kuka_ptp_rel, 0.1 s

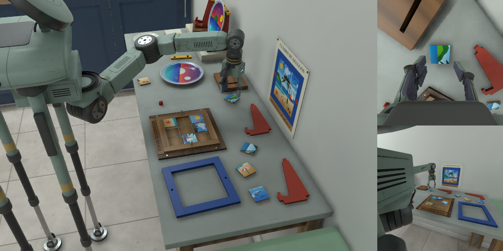R joints -49 101 84 72 82 99 117, 824 130 53, 0 0 -100, 63 -78 0, 63. Torso joints 591. Base. Camera 360 -1109 959, 16 75 -64, 98 -22 0

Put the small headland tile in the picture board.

PTP_REL {A1 -0.07, A2 -0.28, A3 0.18, A4 0.19, A5 0.19, A6 -0.27, A7 -0.05}
